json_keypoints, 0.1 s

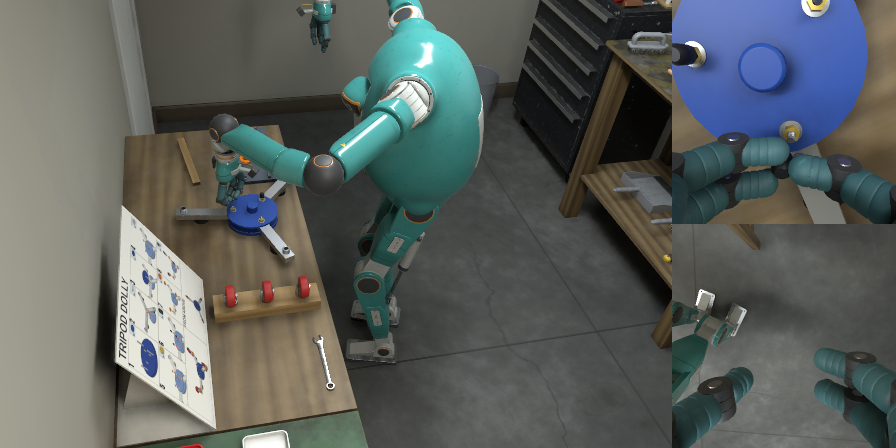R 307 -310 210, 0 0 -100, 47 -88 0, 40, tips 0 -29 145, 12 28 146, -12 28 146. L 446 370 66, 0 -6 -100, 22 97 -6, 2, tips 0 11 129, 12 -5 129, -12 -11 131. Base. Camera 46 1694 1187, 6 -75 -66, -99 -13 5
{"right": {"points": [307.1, -310.5, 330.0, 293.2, -283.8, 210.1, 321.2, -336.4, 210.0], "thumb": [0.0, -29.0, 145.3], "index": [11.5, 27.7, 146.5], "middle": [-11.5, 27.7, 146.3]}, "left": {"points": [446.5, 376.5, 185.7, 448.5, 380.6, 65.3, 443.6, 358.9, 66.6], "thumb": [0.0, 11.3, 129.1], "index": [11.5, -5.5, 128.5], "middle": [-11.5, -10.6, 130.9]}, "base": [0.0, 0.0, 0.000]}

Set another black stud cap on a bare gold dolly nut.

{"right": {"points": [307.2, -310.5, 330.0, 293.3, -283.9, 210.1, 321.2, -336.3, 209.9], "thumb": [0.0, -29.1, 145.2], "index": [11.5, 27.5, 146.4], "middle": [-11.5, 28.3, 146.3]}, "left": {"points": [439.2, 381.0, 180.8, 443.2, 383.2, 60.5, 438.6, 363.7, 61.6], "thumb": [0.0, 8.0, 127.0], "middle": [-11.5, -4.6, 127.6]}}
